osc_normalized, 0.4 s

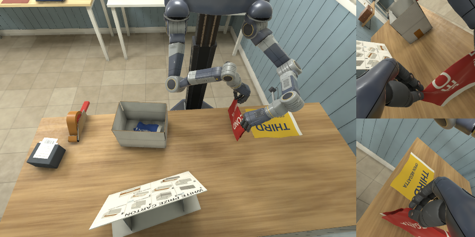R 368 134 996, -1 0 -100, -1 100 0, 0, tips 14 40 125, 21 55 125, 4 53 126, -12 48 122, -28 49 109. L 547 135 996, 0 0 -100, 0 100 0, 0, tips 15 -39 126, 22 -52 126, 5 -50 125, -12 -47 122, -28 -49 109. Base. Camera 979 -261 1745, -54 5 -84, 5 100 3

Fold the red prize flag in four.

[-0.002, 0.004, 0.004, 0.000, 0.000, 0.000, 1.00, 0.000, 0.000, 0.000, 0.000, 0.000, 0.000, 0.000, 0.000, 0.000, 0.000, 0.000, 0.000, 0.000, 0.000, 0.000, 0.000, 0.000, 0.000, 0.000, 0.000, 0.000, 1.00, 0.000, 0.000, 0.000, 0.000, 0.000, 0.000, 0.000, 0.000, 0.000, 0.000, 0.000, 0.000, 0.000, 0.000, 0.000, 0.000, 0.000, 0.000]
